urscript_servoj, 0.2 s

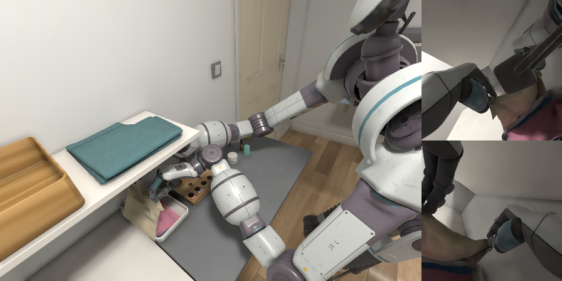R joints 66 17 -49 81 49 -20 -6, 888 134 176, 48 48 -73, 52 51 69, 0, tips 21 54 151, 29 67 153, 6 67 153. L joints 44 17 -37 111 -52 -96 65, 732 198 181, 46 48 -75, -53 -53 -67, 0, tips 21 -54 150, 30 -67 153, 5 -68 153. Torso joints 483. Base. Camera 356 604 755, 27 -78 -57, -96 -27 -9
servoj([1.1488, 0.2979, -0.8521, 1.4108, 0.8483, -0.3493, -0.1124]) # right
rq_move(255) # right
set_thumb([0.021, 0.054, 0.151]) # right
set_index([0.029, 0.067, 0.153]) # right
set_middle([0.006, 0.067, 0.153]) # right
servoj([0.7639, 0.2925, -0.6519, 1.9345, -0.9000, -1.6760, 1.1272]) # left
rq_move(255) # left
set_thumb([0.021, -0.054, 0.150]) # left
set_index([0.030, -0.067, 0.153]) # left
set_middle([0.005, -0.068, 0.153]) # left
set_torso([0.483])
set_base([0.000, 0.000, 0.0000])

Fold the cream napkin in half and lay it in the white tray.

servoj([1.1457, 0.3192, -0.8554, 1.4288, 0.8585, -0.3642, -0.1095]) # right
set_thumb([0.023, 0.063, 0.148]) # right
set_index([0.029, 0.060, 0.150]) # right
set_middle([0.006, 0.066, 0.152]) # right
servoj([0.7580, 0.2739, -0.6554, 1.9370, -0.9004, -1.6891, 1.1221]) # left
rq_move(254) # left
set_thumb([0.023, -0.062, 0.147]) # left
set_index([0.030, -0.061, 0.151]) # left
set_middle([0.006, -0.066, 0.152]) # left
set_base([0.000, 0.000, -0.0001])
